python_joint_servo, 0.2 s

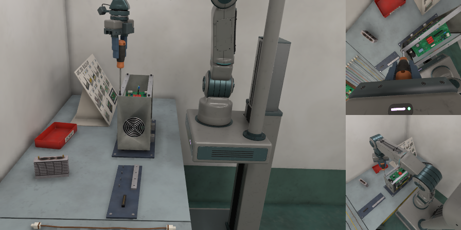R joints 92 -16 92 97 17 82 31, 453 106 405, 0 1 -100, -54 -84 -1, 31. Torso joints 504. Base. Camera 320 1250 639, -6 -92 -38, -100 4 6
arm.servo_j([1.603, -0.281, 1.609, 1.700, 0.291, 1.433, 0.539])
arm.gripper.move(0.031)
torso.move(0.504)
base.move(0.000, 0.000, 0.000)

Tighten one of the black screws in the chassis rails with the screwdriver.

arm.servo_j([1.597, -0.394, 1.501, 1.704, 0.390, 1.472, 0.840])
arm.gripper.move(0.022)
